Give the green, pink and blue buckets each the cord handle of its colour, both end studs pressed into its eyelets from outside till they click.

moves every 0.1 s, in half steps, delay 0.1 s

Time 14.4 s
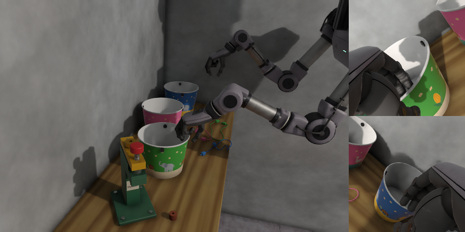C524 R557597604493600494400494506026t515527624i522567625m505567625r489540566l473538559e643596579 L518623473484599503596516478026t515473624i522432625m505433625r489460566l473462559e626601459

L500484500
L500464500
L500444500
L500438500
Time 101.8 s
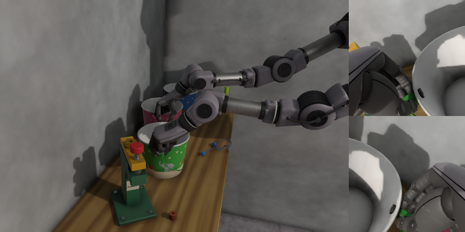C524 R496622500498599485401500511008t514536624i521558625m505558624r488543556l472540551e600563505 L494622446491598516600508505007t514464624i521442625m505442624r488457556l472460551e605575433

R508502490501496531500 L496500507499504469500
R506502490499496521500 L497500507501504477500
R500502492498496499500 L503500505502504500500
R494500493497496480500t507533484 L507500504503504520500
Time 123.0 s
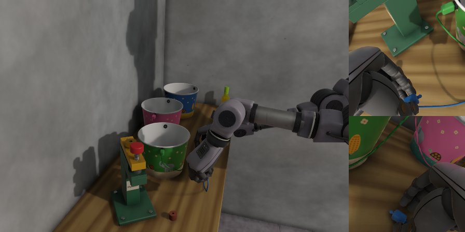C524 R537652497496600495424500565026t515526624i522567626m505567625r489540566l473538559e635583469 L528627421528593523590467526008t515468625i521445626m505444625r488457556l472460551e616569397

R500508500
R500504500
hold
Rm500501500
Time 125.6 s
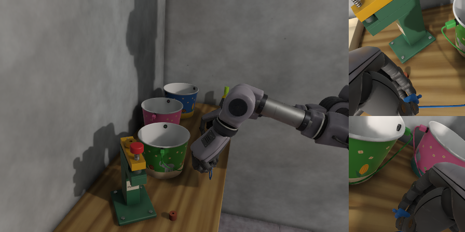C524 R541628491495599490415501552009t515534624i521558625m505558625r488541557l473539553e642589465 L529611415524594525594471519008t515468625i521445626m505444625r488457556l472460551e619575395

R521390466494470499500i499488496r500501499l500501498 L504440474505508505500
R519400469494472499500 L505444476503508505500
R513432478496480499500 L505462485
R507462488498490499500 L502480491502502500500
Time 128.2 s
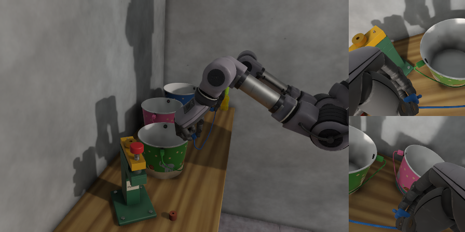C524 R542606514495599486414503550009t515534624i521558626m505558625r488542556l472540551e632588475 L514599443527594522596473495008t515468625i521445626m505444625r488457556l472460551e597575410

B554503426
B556503423
B559503419
B559502420
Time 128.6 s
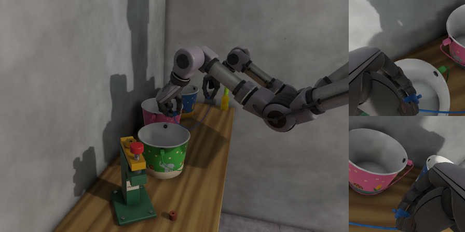C524 R544606545493599487425503566009t515534624i521558626m505558625r488542556l472540551e625588487 L502599481531594516593473476008t515468625i521445626m505444625r488457556l472460551e580575429

B558502420
B556502423
B551503430
B547503436
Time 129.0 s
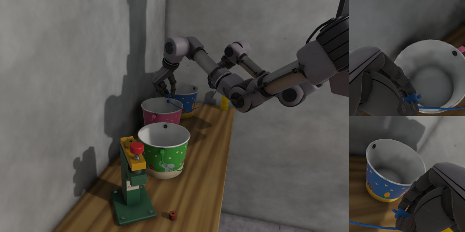C524 R556605585490599490445503583009t515534624i521558626m505558625r488542556l472540551e619588510 L499599534534594507584473453008t515468625i521445626m505444625r488457556l472460551e559575467

B542503442
B535502452
R501502498 B529502461
B520502473
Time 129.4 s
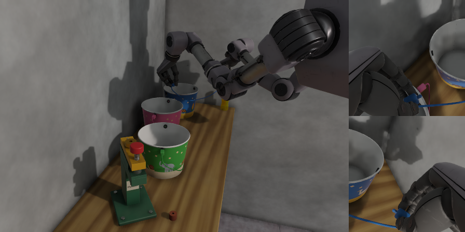C524 R567605606488599491458503591009t515534624i521558626m505558625r488542556l472540551e619588522 L504599564535594502576473441008t515468625i521445626m505444625r488457556l472460551e553575489

B511502484
hold
hold
hold
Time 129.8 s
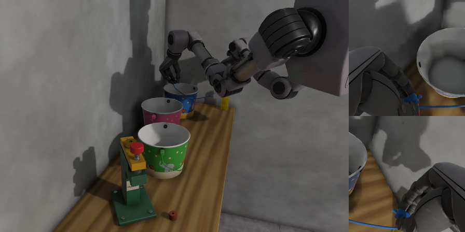C524 R570606609488599491460503592009t515534624i521558626m505558625r488542556l472540551e619588525 L505599569535594501574473439008t515468625i521445626m505444625r488457556l472460551e552575493

hold
hold
hold
hold
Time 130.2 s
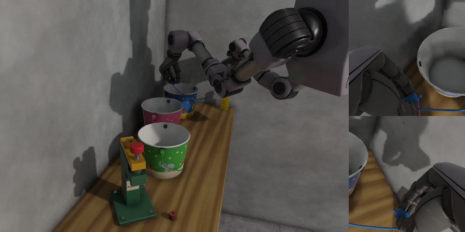C524 R570606609488599492460503592009t515534624i521558626m505558625r488542556l472540551e619588524 L505599569535594502574473439008t515468625i521445626m505444625r488457556l472460551e552575493

hold
hold
hold
hold
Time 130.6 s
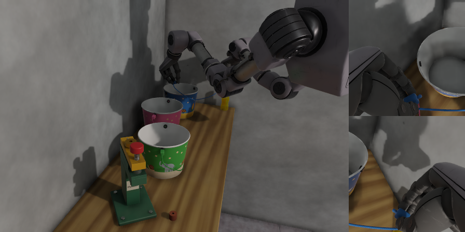C524 R570606609488599492460503592009t515534624i521558626m505558625r488542556l472540551e619588524 L505599569535594502574473439008t515468625i521445626m505444625r488457556l472460551e552575493

hold
Rt503521493i499487495m500491496r500501500l500501500
hold
R495502503t505531486i499482492m500486493 L497504503500500502500t504466485i499518492m500515492
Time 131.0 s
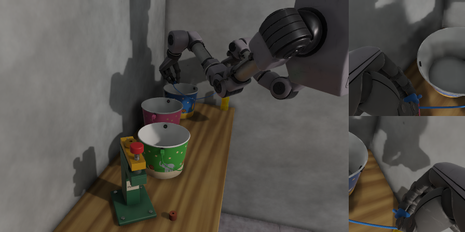C524 R570606609488599492460503592009t515534624i521558626m505558625r488543556l472540551e619588524 L505599569535594502574473439008t515468625i521445626m505444625r488457556l472460551e552575493

R487508505t505534484i498480491m500484492 L492510508503502503500t505463483i498519491m500517491
R466518514502500501500t505535483i498479491m500483492 L481526523506504507500t505463482i498520491
R444530524503500503500 L468544538508506515500
R427538532503500503500 L460558549510510518500
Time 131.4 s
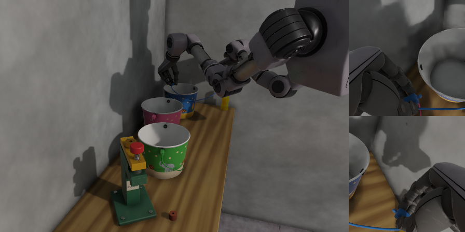C524 R563610612487599492460502592008t515535624i521557626m505557625r488543556l472540551e616585526 L501604574529595503574479436007t514467624i521444626m505444625r488457556l472460551e551574493

R422542535505500503500 L457562551513510520500
R420544533505498503500 L455564552515510519500
R421542531505498503500 L455562552515510519500
R441532526505500503500 L465548543514508515500
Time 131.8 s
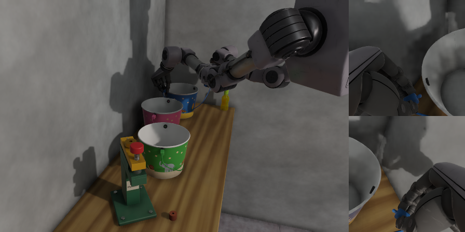C524 R546618619486599494459499591008t515535624i521557626m505557625r488543556l472540551e609575533 L491618584517598510571495429007t515467624i521444626m505444625r488457556l472460551e545569495

R461520517 L478532528509504510500
R481512509 L489516513506502507500
R494504501500500502500
R500502500 L500502500
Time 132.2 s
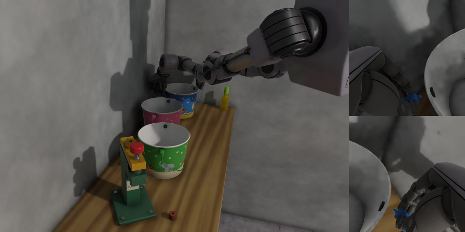C524 R540621621485599496459498591008t515535624i521557626m505557625r488543556l472540551e606569536 L487622588512598513569501428007t515467624i521444626m505444625r488457556l472460551e542565497

Lm500518490
hold
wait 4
R498500499 L502500501
R495500497 L505500503
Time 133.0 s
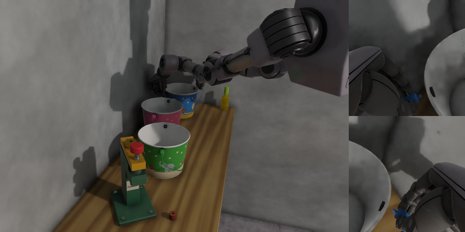C524 R541621621484599496459498591008t515535624i521557626m505557625r488543556l472540551e606569536 L487622588512598514569502428007t515467624i521444626m505444625r488457556l472460551e543566497

R490500494 L510502506
R486500493 L513502509500502500500
R486500491 L514500509
R486500493 L512500507
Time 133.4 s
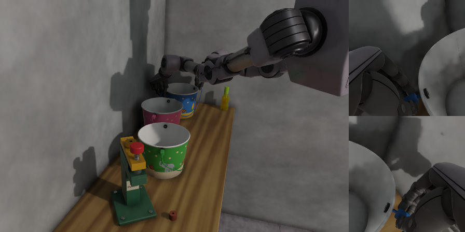C524 R539622620484599496459498591008t515535624i521557626m505557625r488543556l472540551e605569535 L489622590512598514568502427007t514467624i521444626m505444625r488457556l472460551e543565497

R488500493 L512502505
R490500494 L512502505502500501500
R489500496491498496500 L511502504514502507500
R489500498484496492500 L512504499524504513500
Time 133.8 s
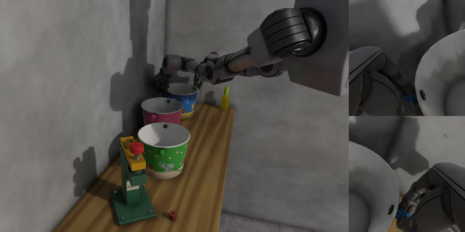C524 R537622619486599494459500591008t513535624i521557626m505557626r488543556l472540551e604566536 L490622590509598517568506427007t513467624i521445626m505444625r488457556l472460551e545568496

R493498497498496500500t508535483i498480490m500482490 L511504502514506507500
R496500491519496512500 L509502504495506497500
R496504484529494518500 L506502507481506488500
R495502487531494519500 L504502509476506485500
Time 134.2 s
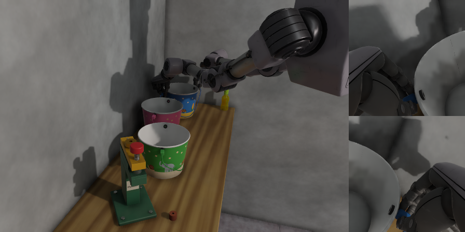C524 R537621619482598502457491590008t514535624i521557625m505557625r488543556l472540551e606572532 L490622591509598517565507424007t513467624i521445626m505444625r488457556l472460551e545567496

R494502493510494508500 L508502506490506494500t508464483m500519489
R491500498486494493500 L510502500514506507500
R491500504472494484500 L514504497526504512500
R490500502470496485500 L512504497526504514500
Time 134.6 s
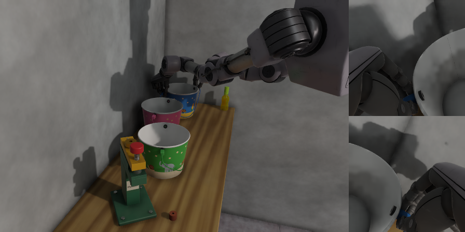C524 R536622619484599497453495588008t514534624i521557625m505557625r488543556l472540551e605568535 L491622591508598520562511423007t514467624i521445626m505444625r488457556l472460551e546570495

R494498499479496489500 L508504500519504510500
R497500495500498502500 L507504503500502498500
R498500490517500510500 L505504505483500490500
R499502488525500517500 L506502507476500485500
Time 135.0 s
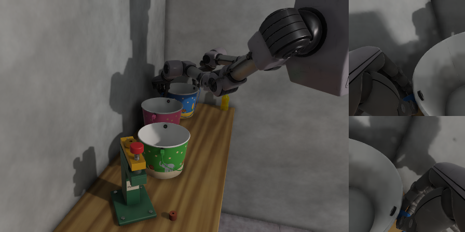C524 R536621619485599495452497587008t514534625i521556625m505557625r488543556l472540551e605567536 L491622591507597522561513422007t514467624i521445626m505444625r488457556l472460551e546571494

R498502490527500518500 L504502509474502484500
R498502490519500512500
R493500496496500499500 L508502500504500501500
R492500500481500490500t509536482 L511504495516498508500
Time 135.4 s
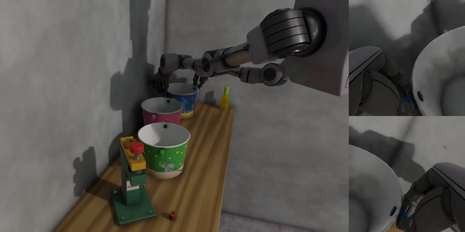C524 R536621618479598505452485587008t514534625i521556625m505557625r488543556l472540551e607574531 L490622592512598513561503421007t514467624i521445626m505444625r488457556l472460551e542562499

R494500499484500492500 L514504497514500507500
hold
hold
hold
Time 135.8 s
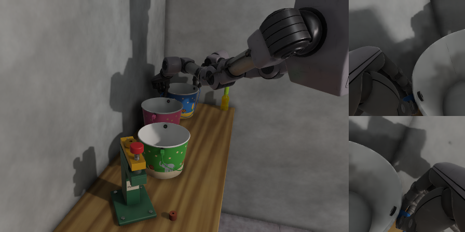C524 R536621619483599499452493587008t514534625i521556625m505557625r488543556l472540551e605570534 L491622591508598518560510421007t514467624i521445626m505444625r488457556l472460551e545569495

L509504502
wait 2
R497500497 L506504501
R500500498 L504504499
R502500500 L501504498
R504500501 L497504497
R504500501 L497504497
hold
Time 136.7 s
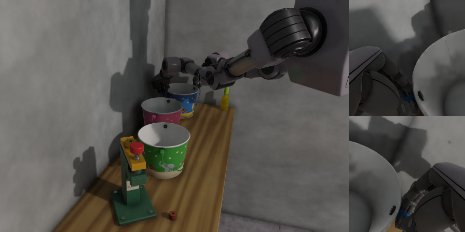C524 R537621619483599498451493587007t516534625i521557625m505556625r488543556l472540551e606570534 L491622591509598519560510421007t515467624i521445626m505444625r488457556l472460551e545569495

hold
Rt504526489i499486494m500489494 Lt505473490i499515494m500513494
Rt501508498i500496499m500497499 Lt501492498i500504499m500504499
Rt500499500i500501500m500501500 Lt499500500i500499500m500499500
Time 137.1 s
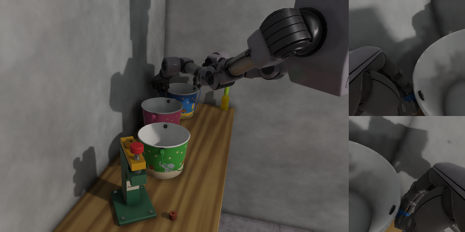C524 R537621619483599498452493587009t516533625i521557625m505556625r488543556l472540551e606570534 L491622591509598519560510421008t515468625i521444626m505444626r488457556l472460551e545569495

Lt500500499
Ri500501500m500501500 Lt500500499m500499499
Rt500500499 Li500499500
Rt500497500i500503500m500503500 Lt500503500i500497500m500497500
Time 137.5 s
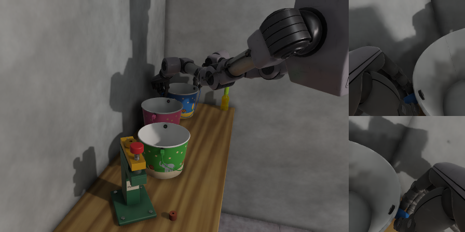C524 R537621619483599498452493587012t517531625i522559626m505558625r488543556l472540551e606570534 L491622591509598519561510421012t515470624i521442626m505442625r488457556l472460551e545569495

Rt499494499i501507499m500507499r500499503l500499503 Lt500505500i501490499m500493500r500501503l500501503
Rt499494500i501508500m500509500r500498506l500499504 Lt500507500i501490499m500490500r500501505l501502505
Rt499497500r500497507l500499504 Lt500503500m500493500r500501505l501502506
Rr500498506l500499504 Lt499500500i500498500m500497500r500501506l500501505
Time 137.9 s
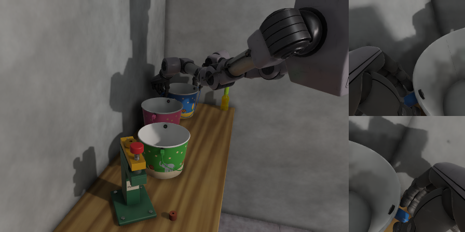C524 R537621619483599498452493587026t516526625i522567625m505567625r489541562l472539555e606570534 L490622591509598519561510421028t515476624i522433625m505433625r488459560l473462556e545569495

Rl500499504 Lt500498500r500501505
Rr500500502l500499503 Lr500501504l500500502
Rl500499502
Rr500500501 L500498500
R502494501 L498494499
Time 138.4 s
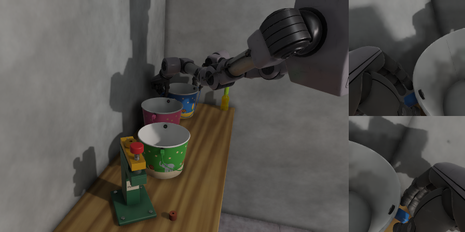C524 R537621619483599498452493587027t515526625i522568626m505568625r489540565l473538559e606570534 L490622591509598519561510421026t515474624i522433625m505432625r489460566l473462559e545569495

R505484503 L495484497
R509466504 L492466494
R511450502 L494448491
R511440495 L499440488
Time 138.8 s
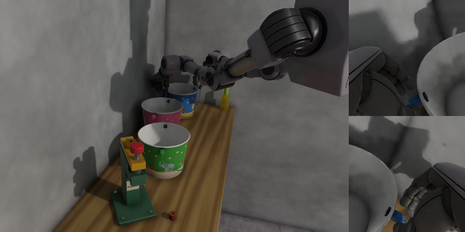C524 R538618619483598498452493587027t515526625i522568626m505568625r489540566l473538559e606571534 L490618590509598519561510421026t515474624i522433625m505432625r489460566l473462559e545570495

R511438487 L507436486
R512438483 L510438483
R510444483 L511444485
R508460490 L508462490
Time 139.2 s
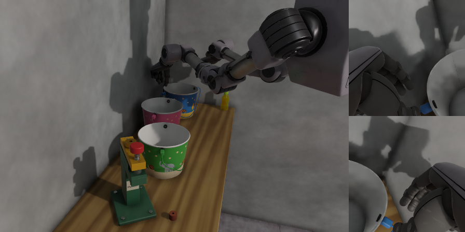C524 R541603617483598498452493587027t515526625i522568626m505568625r489540566l473538559e606573531 L491604586509598519561510421026t515474624i522433625m505432625r489460566l473462559e548573493

R503478495 L505478495
R501492498 L501492498
hold
hold
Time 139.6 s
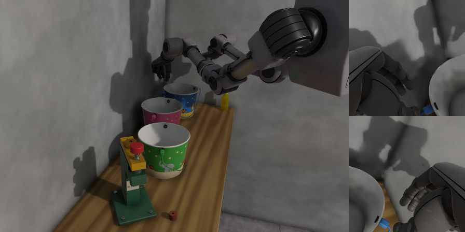C524 R542599616483599498452493587027t515526625i522568626m505568625r489540566l473538559e606573531 L492600585509598519561510421026t515474624i522433625m505432625r489460566l473462559e548573493

hold
hold
hold
R498500500
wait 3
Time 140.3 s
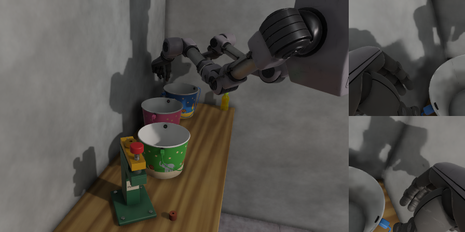C524 R542599616483599498452493587027t515526625i522568626m505568625r489540566l473538559e606573531 L492600585509598519561510421026t515474624i522433625m505432625r489460566l473462559e548573493

hold
hold
hold
hold
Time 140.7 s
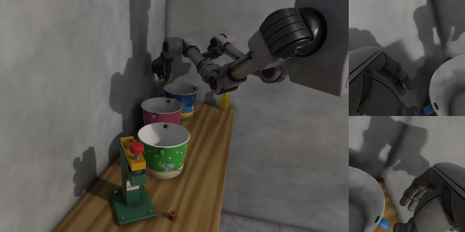C524 R542599616483599498452493587027t515526625i522568626m505568625r489540566l473538559e606573531 L492600585509598519561510421026t515474624i522433625m505432625r489460566l473462559e548573493

hold
hold
hold
hold
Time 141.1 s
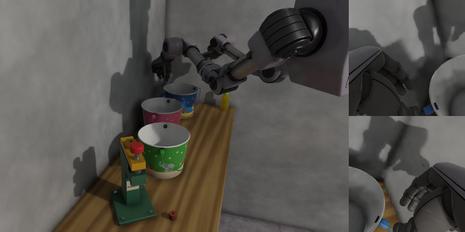C524 R542599616483599498452493587027t515526625i522568626m505568625r489540566l473538559e606573531 L492600585509598519561510421026t515474624i522433625m505432625r489460566l473462559e548573493

done
